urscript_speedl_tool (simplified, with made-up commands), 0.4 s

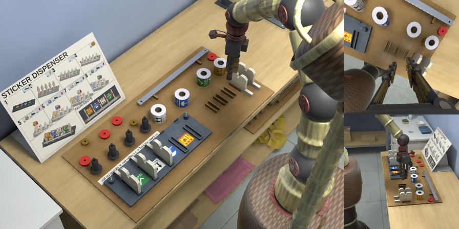R 212 1336 1250, 0 100 0, 27 0 96, 30. Base. Camera 1492, 0 79 62, 100 1 0

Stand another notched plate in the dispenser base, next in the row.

speedl(in_tool([-0.057, 0.136, 0.048, 0.00, 0.00, 1.02]), a=5)
rq_move(196)
set_base([0.000, 0.000, 0.000])
